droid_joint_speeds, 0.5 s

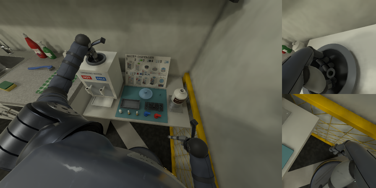R joints -14 14 -27 129 -2 -96 104, 326 -104 121, 6 58 -81, 36 -77 -53, 96, tips 15 -12 123, 21 106 124, 4 106 125, -13 107 122, -28 104 102. L joints 18 57 9 90 28 -87 45, 508 620 328, 5 -1 -100, -58 -82 -2, 23, tips 15 -29 123, 24 -67 125, 5 -67 125, -10 -43 56, -22 -42 51. Torso joints 782. Base. Head 28 54. Camera 114 34 763, 52 28 -81, 47 -88 0

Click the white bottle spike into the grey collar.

[0.00, 0.00, 0.00, 0.00, 0.00, 0.00, 0.00, 0.00, 0.000, 0.000, 0.000, 0.000, 0.000, 0.000, 0.000, 0.000, 0.000, 0.000, 0.000, 0.000, 0.000, 0.000, 0.000, 0.26, 0.04, -0.09, 0.14, 0.04, -0.31, 0.06, 0.64, 0.000, 0.010, 0.002, 0.000, -0.003, 0.000, 0.002, -0.005, 0.000, 0.000, 0.004, 0.015, 0.001, 0.005, 0.013, 0.000, 0.000, 0.000, 0.000, 0.00, 0.00]
